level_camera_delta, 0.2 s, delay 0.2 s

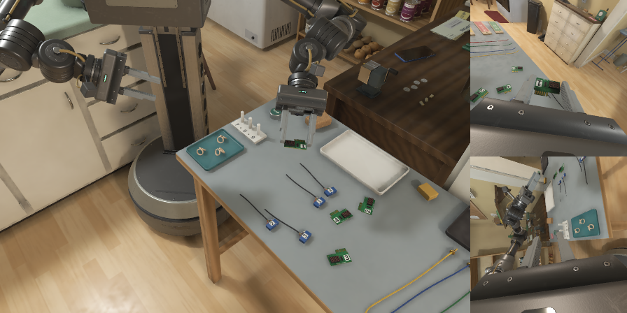R -201 523 713, 91 41 8, -35 85 -40, 32. L 130 581 597, -16 43 -89, -99 -7 14, 49. Camera 1572, -1 73 68, 100 1 0

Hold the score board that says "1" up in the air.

R527510497515492497500 L440484549495536501491
